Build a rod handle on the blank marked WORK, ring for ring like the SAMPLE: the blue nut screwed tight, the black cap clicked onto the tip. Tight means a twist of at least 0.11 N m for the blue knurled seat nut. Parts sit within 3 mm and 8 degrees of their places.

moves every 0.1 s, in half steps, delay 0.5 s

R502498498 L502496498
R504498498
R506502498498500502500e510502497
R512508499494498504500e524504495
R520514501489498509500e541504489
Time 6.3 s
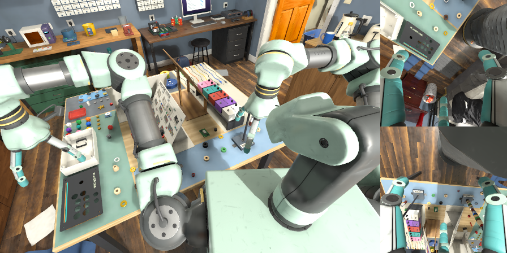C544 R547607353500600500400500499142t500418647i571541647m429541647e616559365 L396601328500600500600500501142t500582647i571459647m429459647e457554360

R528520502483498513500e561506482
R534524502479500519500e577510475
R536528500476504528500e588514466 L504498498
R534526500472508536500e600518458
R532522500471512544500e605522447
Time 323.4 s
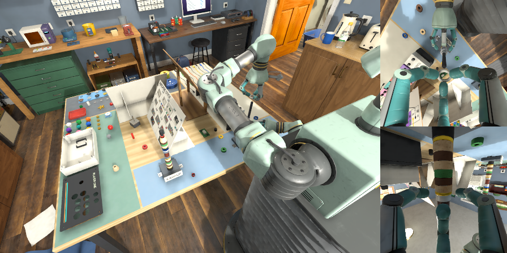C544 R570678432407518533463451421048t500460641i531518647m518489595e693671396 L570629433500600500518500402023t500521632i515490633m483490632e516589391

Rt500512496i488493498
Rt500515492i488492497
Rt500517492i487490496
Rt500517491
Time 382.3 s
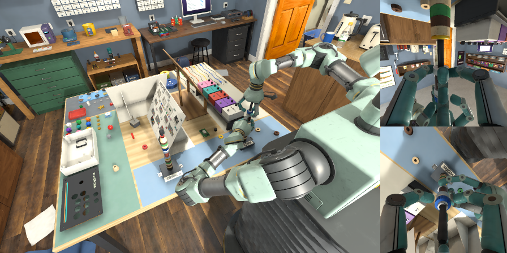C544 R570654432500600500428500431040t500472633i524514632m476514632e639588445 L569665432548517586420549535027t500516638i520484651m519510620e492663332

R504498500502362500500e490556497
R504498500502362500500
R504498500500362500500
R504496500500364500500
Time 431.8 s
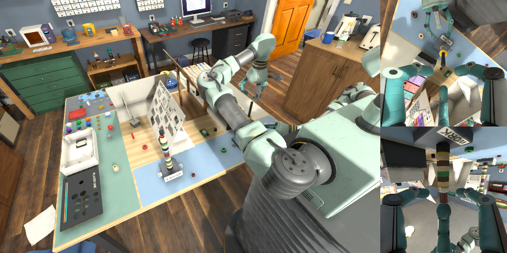C544 R584679427407517533463450421047t500461640i531518647m518490600e693631430 L569628432500600500500500400044t500531632i526485632m474485632e515586391

Rm487508512
Rm486508511
Rm485509510
Rm484509509
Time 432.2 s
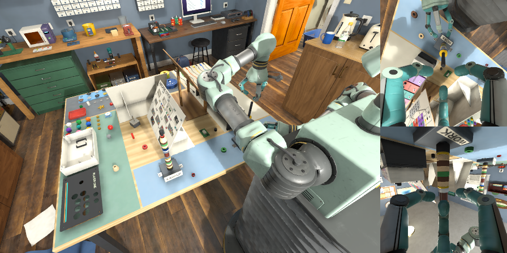C544 R584679427407517533463450421032t500473639i531518647m507496619e694631430 L569628432500600500500500400044t500531632i526485632m474485632e515586391

Rm484509507
Rt500498502m487507506
Rt500505505m496502504
Rt500506507m494504504
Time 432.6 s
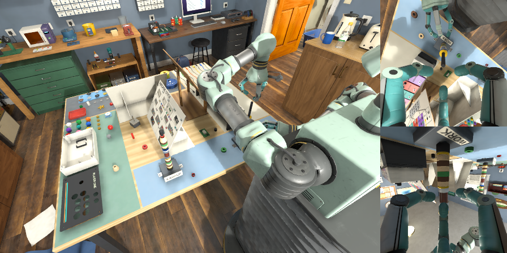C544 R584679427407517533463450421030t500474639i531518647m494504633e693631430 L569628432500600500500500400044t500531632i526485632m474485632e515586391

Rt500515499
Rt500526486
Rt500527482
Rt500522484
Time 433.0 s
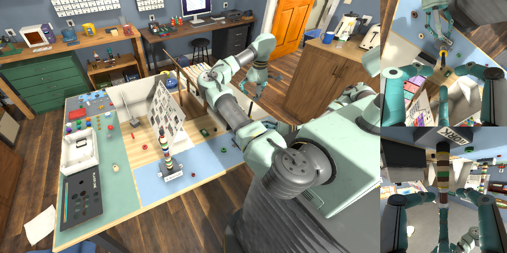C544 R584679427407517533463450421046t500473640i531518647m474515644e693631430 L569628432500600500500500400044t500531632i526485632m474485632e515586391

Rt500517486
Rt500515487
Rt500514480
Rt500510485
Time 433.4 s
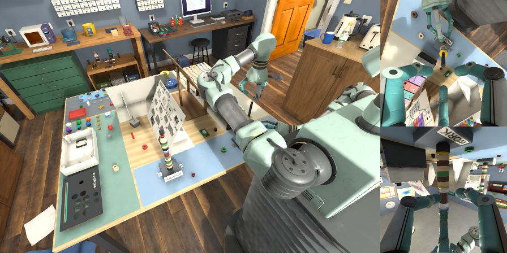C544 R584679427407517533463450421037t500491639i531518647m470518647e693631430 L569628432500600500500500400044t500531632i526485632m474485632e515586391

Rt500505490
Rt500501494
Rt500500495
hold
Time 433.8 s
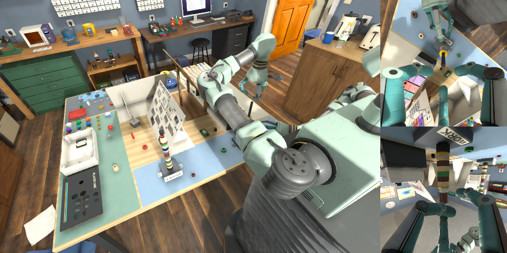C544 R584679427407517533463450421044t500518619i531518647m470518647e693631430 L569628432500600500500500400044t500531632i526485632m474485632e515586391

Rt500500498
Re513512487
Re528526472
Rt500500501e537540458
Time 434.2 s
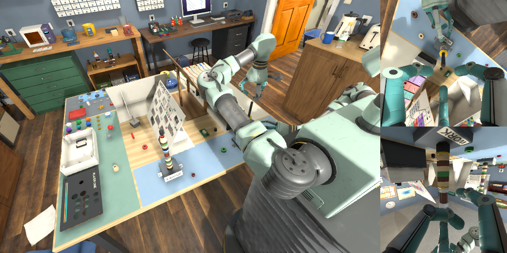C544 R584679427407517533463450421050t500527603i531518647m470518647e693631430 L569628432500600500500500400044t500531632i526485632m474485632e515586391

Re537544454
Rt500500502e535544452
Rt500501502e531544452
Rt500501502e527544450
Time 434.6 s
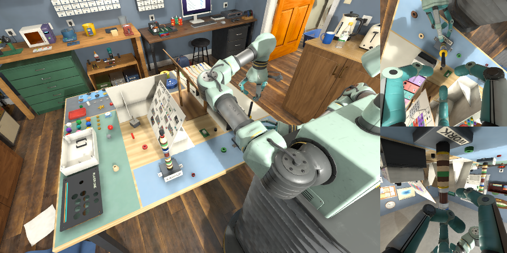C544 R584679427407517533463450422050t500527599i531518647m470518647e695633428 L569628432500600500500500400044t500531632i526485632m474485632e515586391

Re523542450
Rt500500501e519542449
Re515542451
Re513542451
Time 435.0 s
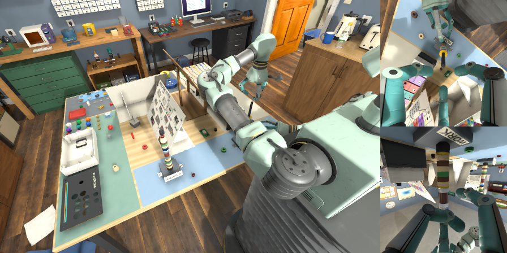C544 R584679427407517533463450422050t500528601i531518647m470518647e702641420 L569628432500600500500500400044t500531632i526485632m474485632e515586391

Re509542451
Re507538453
Re503536456
Re501534458
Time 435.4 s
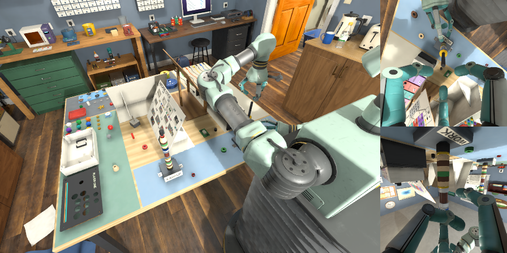C544 R584679427407517533463450421050t500528602i531518647m470518647e706648411 L569628432500600500500500400044t500531632i526485632m474485632e515586391

Re500532460
Re498532462
Re496528464
Re496526468
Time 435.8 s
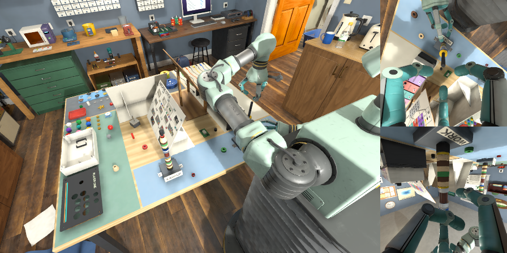C544 R584679427407517533463450421050t500528603i531518647m470518647e707653405 L569628432500600500500500400044t500531632i526485632m474485632e515586391

Re494524470
Re494524470
Re492522472
hold
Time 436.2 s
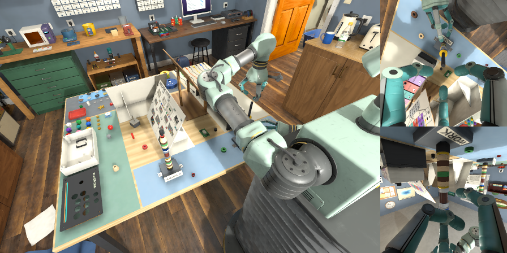C544 R584679427407517533463450421050t500528602i531518647m470518647e708658398 L569628432500600500500500400044t500531632i526485632m474485632e515586391

hold
hold
hold
R504502504494502496500
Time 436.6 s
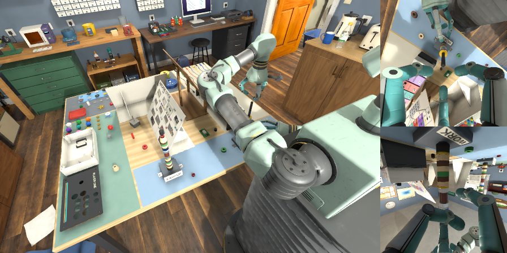C544 R584679427407517533463450422050t500528603i531518647m470518647e707663392 L569628432500600500500500400044t500531632i526485632m474485632e515586391

R509506509488502495500
R513510519479504489500
R516516525473506488500
R518520531467506484500
R522524537463508484500
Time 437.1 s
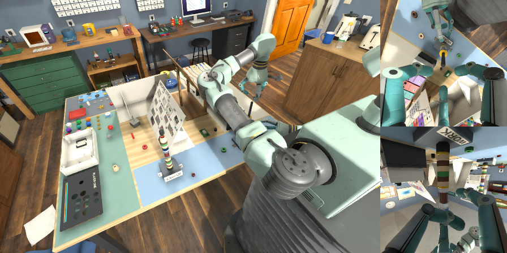C544 R584679427407517533463450422050t500528602i531518647m470518647e707664389 L569628432500600500500500400044t500531632i526485632m474485632e515586391

R525524541461508482500
R525526541461508482500
R525526541461508480500e498444560
R527526540459508481500
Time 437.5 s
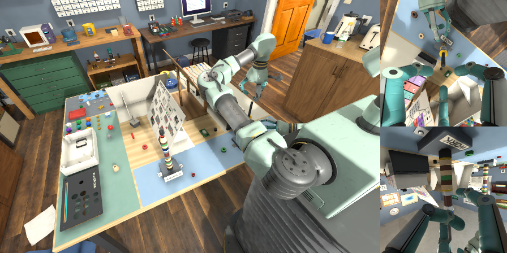C544 R586681430409525533459444428050t500528603i531518647m470518647e708661394 L569628432500600500500500400044t500531632i526485632m474485632e515586391

R526526538459508481500
R527526540459508481500
R525526541459508481500
R525526543459508481500
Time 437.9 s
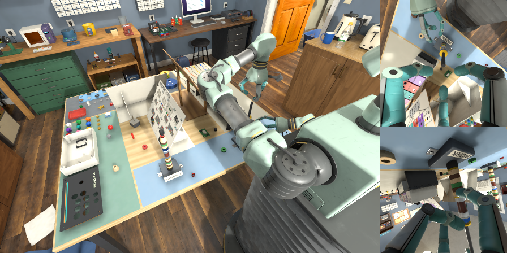C544 R591687438414542529449433446050t500528603i531518647m470518647e709650406 L569628432500600500500500400044t500531632i526485632m474485632e515586391

R525526541461508480500
R524524539461508482500
R520520535465508484500
R518518529469506486500
